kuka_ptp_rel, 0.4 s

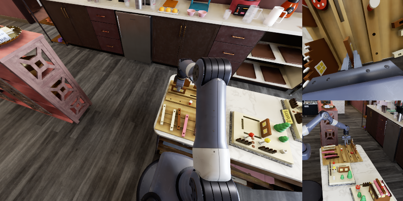R joints -20 64 55 -2 61 109, 621 202 68, 1 -2 -100, -100 -4 -1, 10. Torso joints 537. Base. Camera 9 181 751, 53 21 -82, 37 -93 0

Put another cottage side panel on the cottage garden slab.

PTP_REL {A1 2.97, A2 -6.09, A3 5.26, A4 0.50, A5 0.53, A6 -7.21}
GRIP(7.7)
